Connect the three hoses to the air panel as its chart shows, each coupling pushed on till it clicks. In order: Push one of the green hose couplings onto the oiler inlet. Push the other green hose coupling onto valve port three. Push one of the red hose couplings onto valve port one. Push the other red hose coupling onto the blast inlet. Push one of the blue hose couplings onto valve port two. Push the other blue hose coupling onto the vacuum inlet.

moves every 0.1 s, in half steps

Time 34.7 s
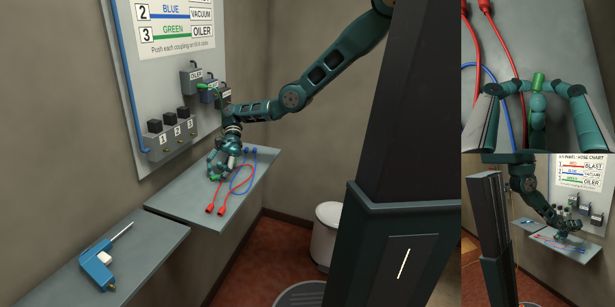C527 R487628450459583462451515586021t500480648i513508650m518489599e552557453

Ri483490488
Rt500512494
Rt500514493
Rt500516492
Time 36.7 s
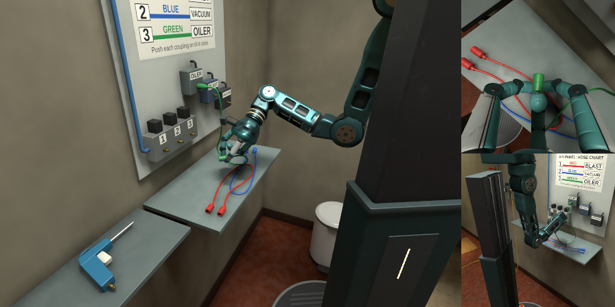C527 R496605444447584504523509597020t500483646i514508650m518489599e587576429

R469438504496562501500
R467440508494560503500
R460448511493554505500
R456460517495544507500
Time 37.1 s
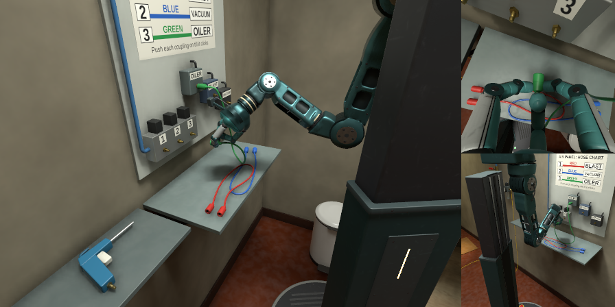C527 R489592447451584523561514578020t500483646i514508650m518489599e584575428

R456476517497530506500
R462488517500518502500
R474496513
R487498506
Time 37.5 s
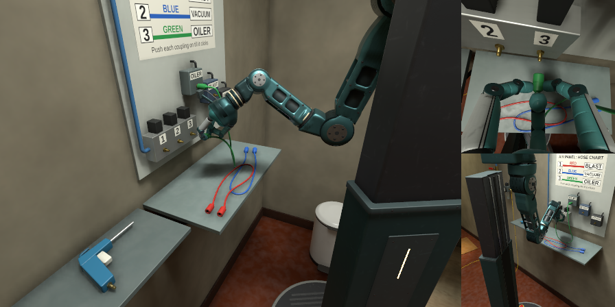C527 R481589450454584530572516568020t500483646i514508650m518489599e577574429

R496500501
hold
hold
hold
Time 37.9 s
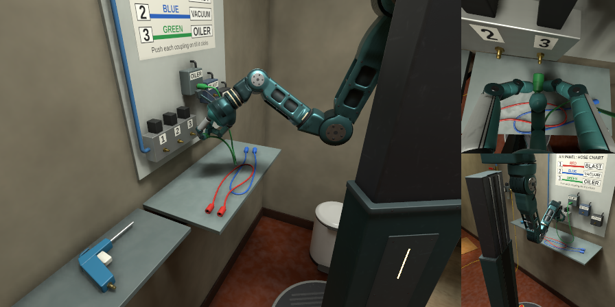C527 R481589450453583530572516568020t500483646i514508650m518489599e577574429

hold
R500500500500502500500
hold
R502500500500500500500
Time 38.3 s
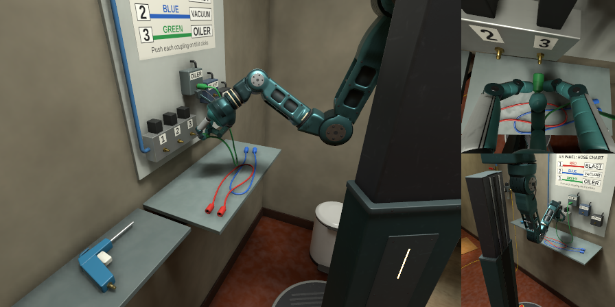C527 R481589450454583530572516567020t500483646i514508650m518489599e577574429

R500500500
R491500505
R481500508
R479500509
